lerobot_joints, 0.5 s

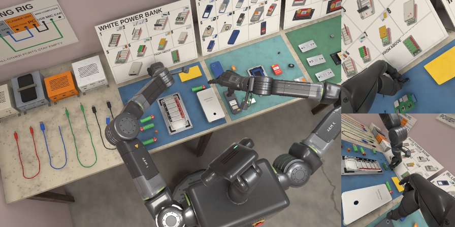R joints 126 64 -120 126 69 -32 35, 485 -161 100, 20 17 -97, 74 62 26, 60, tips 15 -4 125, 15 98 126, 6 44 74, -10 40 66, -21 39 60. L joints 115 13 -123 75 75 -49 74, 662 52 22, 0 0 -100, -100 0 0, 0, tips 15 -40 124, 23 -52 126, 7 -53 124, -10 -40 62, -21 -40 55. Torso joints 185. Base. Camera 55 209 1279, 32 -10 -94, -34 -94 -1
{"right_j1.pos": 126.2, "right_j2.pos": 64.1, "right_j3.pos": -119.7, "right_j4.pos": 125.6, "right_j5.pos": 69.3, "right_j6.pos": -31.6, "right_j7.pos": 34.9, "right_grip.pos": 63, "right_thumb_x.pos": 15.3, "right_thumb_y.pos": -4.4, "right_thumb_z.pos": 124.6, "right_index_x.pos": 14.9, "right_index_y.pos": 98.4, "right_index_z.pos": 125.5, "right_middle_x.pos": 6.1, "right_middle_y.pos": 43.6, "right_middle_z.pos": 74.1, "right_ring_x.pos": -9.7, "right_ring_y.pos": 40.4, "right_ring_z.pos": 66.1, "right_little_x.pos": -21.4, "right_little_y.pos": 39.1, "right_little_z.pos": 59.6, "left_j1.pos": 114.7, "left_j2.pos": 12.9, "left_j3.pos": -123.1, "left_j4.pos": 74.9, "left_j5.pos": 75.3, "left_j6.pos": -49.5, "left_j7.pos": 73.8, "left_grip.pos": 0, "left_thumb_x.pos": 15.3, "left_thumb_y.pos": -40.0, "left_thumb_z.pos": 123.8, "left_index_x.pos": 23.4, "left_index_y.pos": -52.2, "left_index_z.pos": 125.9, "left_middle_x.pos": 6.6, "left_middle_y.pos": -52.9, "left_middle_z.pos": 124.2, "left_ring_x.pos": -9.8, "left_ring_y.pos": -39.9, "left_ring_z.pos": 61.6, "left_little_x.pos": -20.8, "left_little_y.pos": -39.9, "left_little_z.pos": 55.4, "t1.pos": 185.2, "forward.pos": 0.0, "left.pos": 0.0, "turn_left.pos": 0.0}

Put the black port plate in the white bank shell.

{"right_j1.pos": 125.8, "right_j2.pos": 63.9, "right_j3.pos": -119.8, "right_j4.pos": 125.5, "right_j5.pos": 68.8, "right_j6.pos": -31.3, "right_j7.pos": 35.1, "right_grip.pos": 63, "right_thumb_x.pos": 14.4, "right_thumb_y.pos": -5.2, "right_thumb_z.pos": 124.1, "right_index_x.pos": 14.7, "right_index_y.pos": 97.9, "right_index_z.pos": 124.8, "right_middle_x.pos": 6.1, "right_middle_y.pos": 43.6, "right_middle_z.pos": 74.1, "right_ring_x.pos": -9.6, "right_ring_y.pos": 40.5, "right_ring_z.pos": 66.2, "right_little_x.pos": -21.1, "right_little_y.pos": 39.2, "right_little_z.pos": 60.1, "left_j1.pos": 120.3, "left_j2.pos": 15.8, "left_j3.pos": -122.7, "left_j4.pos": 83.9, "left_j5.pos": 75.4, "left_j6.pos": -52.6, "left_j7.pos": 77.8, "left_grip.pos": 0, "left_thumb_x.pos": 16.3, "left_thumb_y.pos": -49.3, "left_thumb_z.pos": 120.8, "left_index_x.pos": 21.8, "left_index_y.pos": -45.3, "left_index_z.pos": 123.4, "left_middle_x.pos": 6.2, "left_middle_y.pos": -49.9, "left_middle_z.pos": 122.4, "left_ring_x.pos": -9.8, "left_ring_y.pos": -40.3, "left_ring_z.pos": 58.4, "left_little_x.pos": -21.1, "left_little_y.pos": -40.6, "left_little_z.pos": 52.6, "t1.pos": 187.1, "forward.pos": -0.1, "left.pos": -0.1, "turn_left.pos": 0.0}
